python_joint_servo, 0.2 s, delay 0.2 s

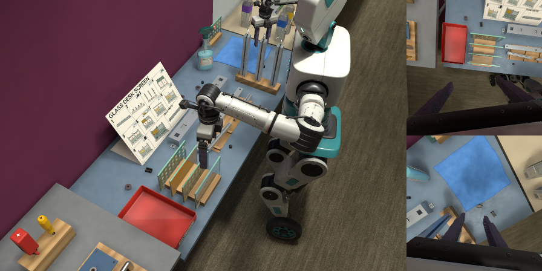R joints 85 100 -89 118 -90 87 -106, 303 -473 903, -1 1 -100, -83 -56 0, 54. L joints -4 117 14 95 118 -97 11, 373 474 1107, 0 0 -100, 0 -100 0, 128. Torso joints 353. Base. Camera 192 1218 2108, 16 -62 -77, -97 -25 -1
right.servo_j([1.492, 1.748, -1.557, 2.062, -1.574, 1.513, -1.852])
right.gripper.move(0.054)
left.servo_j([-0.062, 2.043, 0.248, 1.666, 2.061, -1.685, 0.199])
left.gripper.move(0.128)
torso.move(0.353)
base.move(0.000, 0.000, 0.000)

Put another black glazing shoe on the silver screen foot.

right.servo_j([1.432, 1.779, -1.804, 2.035, -1.719, 1.227, -1.847])
left.servo_j([-0.062, 2.043, 0.249, 1.666, 2.060, -1.686, 0.200])
